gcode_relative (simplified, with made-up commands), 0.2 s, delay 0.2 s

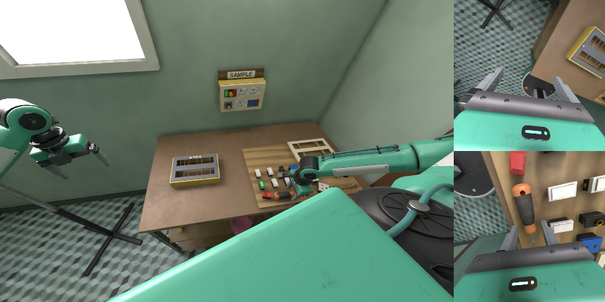R 296 -448 42, 0 0 -100, 96 -29 0, 50. L 580 276 295, 0 0 -100, 0 -100 0, 110. Base. Head -24 49. Camera 126 -33 714, 60 -27 -75, -41 -91 0

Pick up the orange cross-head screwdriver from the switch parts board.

T1 G91 G1 X-0.5 Y0.1 Z-1.3
